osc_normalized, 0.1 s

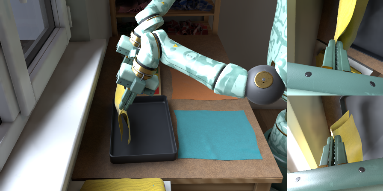R 642 -90 180, 47 0 -88, -88 1 -47, 2. L 640 110 178, 45 1 -89, -89 1 -45, 3. Base. Camera 616 889 715, -4 -84 -54, -100 6 -3

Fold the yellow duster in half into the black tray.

[0.022, -0.001, -0.027, -0.003, -0.019, 0.001, 0.95, 0.023, 0.000, -0.030, -0.004, -0.018, 0.000, 0.92, 0.000, 0.000, 0.000]
